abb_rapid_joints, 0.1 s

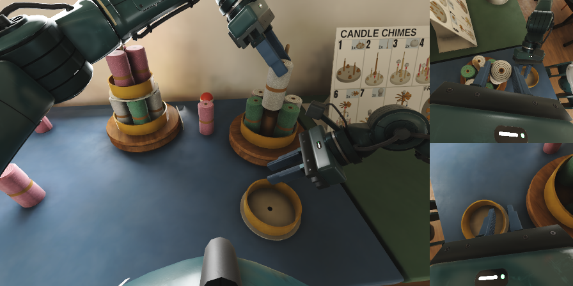R joints 79 69 -83 129 -76 49 -28, 374 -120 64, 13 70 -71, 98 -17 1, 26. L joints 102 3 -77 51 -52 83 -56, 502 -123 246, -23 -67 -71, -94 34 -1, 45. Torso joints 259. Base. Head 1 43. Camera 112 2 393, 73 2 -68, 2 -100 0
T_ROB_R: MoveAbsJ [79.1,69.3,-82.7,128.6,-75.5,48.6,-28.4], vmax, fine, tool0;
T_ROB_R: g_MoveTo 26.4;
T_ROB_L: MoveAbsJ [101.6,2.5,-76.9,51.4,-51.6,82.5,-56.1], vmax, fine, tool0;
T_ROB_L: g_MoveTo 44.6;
Set_torso [259.4];
Set_base [0.0,0.0,0.0];
Set_head [1.3,43.1];

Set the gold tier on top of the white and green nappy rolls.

T_ROB_R: MoveAbsJ [76.4,68.9,-84.1,127.9,-77.4,46.6,-29.6], vmax, fine, tool0;
T_ROB_L: MoveAbsJ [99.3,3.9,-77.4,54.4,-52.4,80.2,-56.3], vmax, fine, tool0;
T_ROB_L: g_MoveTo 40.7;
Set_base [-0.1,0.2,0.0];
